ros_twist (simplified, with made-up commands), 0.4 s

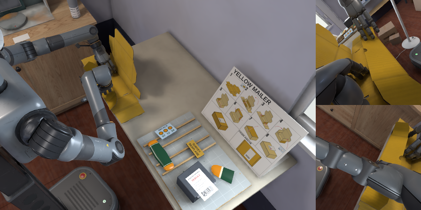R 410 22 914, -13 -46 -88, 31 82 -47, 96, tips 123 0 31, 33 143 96, 6 153 101, -22 147 94. L 569 271 867, 4 -2 -100, 10 99 -2, 96, tips 18 8 122, 29 -106 123, 6 -107 125, -18 -107 121. Base. Camera 21 -731 2019, 41 42 -81, 71 -70 0

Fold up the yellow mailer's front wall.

right_twist: {linear: {x: -0.070, y: 0.009, z: 0.053}, angular: {x: 0.23, y: -0.07, z: 0.00}}
right_gripper: {position: 0.096}
right_thumb: {thumb_x: 0.000, thumb_y: 0.000, thumb_z: 0.000}
right_index: {index_x: 0.000, index_y: 0.000, index_z: 0.000}
right_middle: {middle_x: 0.000, middle_y: 0.000, middle_z: 0.000}
right_ring: {ring_x: 0.000, ring_y: 0.002, ring_z: -0.002}
left_twist: {linear: {x: 0.000, y: 0.000, z: 0.000}, angular: {x: 0.00, y: 0.00, z: 0.00}}
left_gripper: {position: 0.095}
left_thumb: {thumb_x: 0.000, thumb_y: 0.000, thumb_z: 0.000}
left_index: {index_x: 0.000, index_y: 0.000, index_z: 0.000}
left_middle: {middle_x: 0.000, middle_y: -0.002, middle_z: -0.001}
left_ring: {ring_x: 0.000, ring_y: 0.000, ring_z: 0.000}
cmd_vel: {linear: {x: 0.000, y: 0.000}, angular: {z: 0.003}}
